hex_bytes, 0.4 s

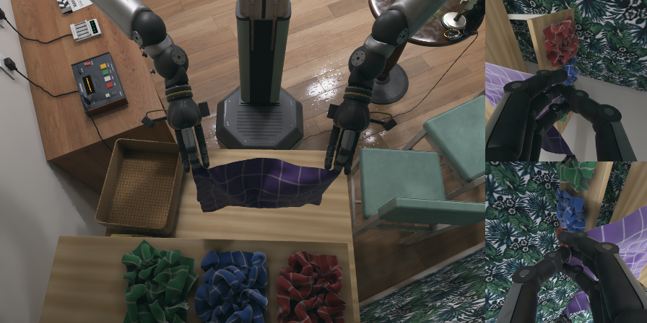R -126 712 286, 21 46 -86, -11 89 45, 0, tips 0 -4 145, 23 -1 145, 0 12 149, -23 -5 144. L 199 715 277, -24 47 -85, -14 -88 -45, 0, tips 0 3 144, 23 -7 145, 0 -10 149, -23 5 144. Base. Camera 2008, -2 93 38, 100 3 0

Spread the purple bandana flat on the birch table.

871821904800800800FFF8008008008008008008008008008008008008767E690E800800800FFF800800800800800800800800800800800800800800800
